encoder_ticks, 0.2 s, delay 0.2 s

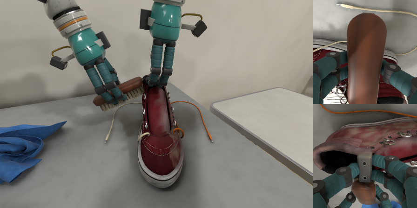R joints 82 46 -64 95 80 -84 -112, 508 -82 949, 15 12 -98, -99 6 -14, 12, tips 0 -14 145, 12 15 146, -12 14 145. L joints 89 39 -79 78 104 -64 -131, 520 10 911, -2 -38 -92, 100 -6 0, 27, tips 0 22 145, 12 -21 146, -12 -22 145. Torso joints 481. Base. Head -12 30. Camera 196 -19 1061, 85 -18 -50, -21 -98 0
2985,2567,1325,3134,2954,1092,779,12,0,-14,145,12,15,146,-12,14,145,3058,2497,1149,2935,3234,1325,554,27,0,22,145,12,-21,146,-12,-22,145,481,0,0,2048,1912,2391

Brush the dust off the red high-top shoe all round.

2985,2567,1324,3134,2952,1094,778,0,0,17,127,12,-10,134,-12,-10,133,3063,2421,1174,2755,3260,1275,446,12,0,-8,130,12,3,136,-12,3,135,481,0,0,2048,1912,2391
